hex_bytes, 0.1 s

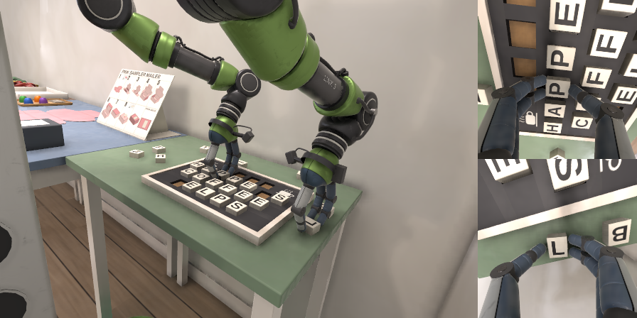R 171 273 452, 1 100 1, 74 -1 68, 34, tips 0 -26 145, 12 25 147, -12 25 146. L -23 262 645, 2 100 2, -60 3 -80, 32, tips 0 25 145, 12 -24 146, -12 -24 146. Base. Camera 296, 3 32 95, 100 -9 0

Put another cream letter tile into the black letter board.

800800800800800800C568008008008008008008008008008008027E7800800800B8D8008108008007E38018007E3801800800800
